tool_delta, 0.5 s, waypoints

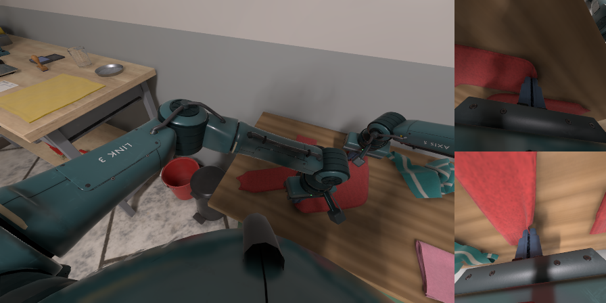R 465 478 419, 22 92 31, -88 5 47, 2. L 212 479 248, 2 99 17, -100 3 -8, 2. Base. Camera 1295, 0 73 68, 100 0 0

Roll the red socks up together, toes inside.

R477533446495501498498 L473525441496499497498 B500500500
